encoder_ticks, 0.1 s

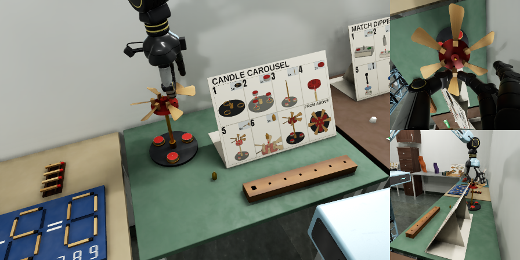R joints -39 37 -7 92 0 50 44, 676 389 258, 6 -5 -100, 98 -19 7, 7, tips 0 -17 175, 30 95 176, 0 13 177, -30 94 177. Torso joints 577. Camera -7 419 653, 76 -9 -64, -20 -97 -10
1605,2472,1966,3091,2046,2615,2552,7,0,-17,175,30,95,176,0,13,177,-30,94,177,577

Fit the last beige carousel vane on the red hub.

1605,2472,1966,3094,2046,2612,2551,0,0,-8,172,30,95,176,0,1,172,-30,94,176,577
